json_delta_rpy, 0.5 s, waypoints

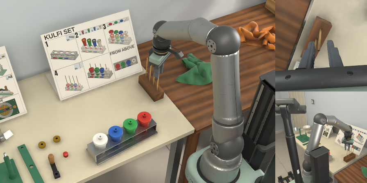R 41 -450 151, 0 0 -100, 87 50 0, 22. Base. Camera 759 550 1299, -37 -59 -72, -87 49 4

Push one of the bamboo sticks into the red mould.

{"arm": {"position": {"x": -1.7, "y": 1.0, "z": 0.0}, "rotation": {"roll": -0.1, "pitch": 0.0, "yaw": 0.1}, "grip": 0.00}, "base": {"forward": -0.6, "left": 0.0, "turn_left": 0.0}}
